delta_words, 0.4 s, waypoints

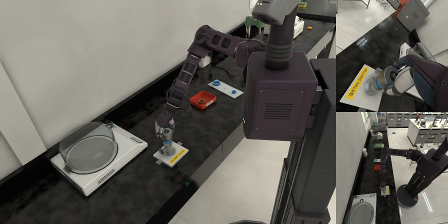R -92 839 939, 0 100 -1, -79 -1 -61, 47, tips 12 10 105, 18 69 106, 4 69 105, -10 63 103, -24 64 91. Base. Camera 970, -6 60 79, 99 10 0

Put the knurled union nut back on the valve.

R right 1 down 11 ccw 12 close 15t503531492i499483497m500489498r501499499l500500500 B500500500
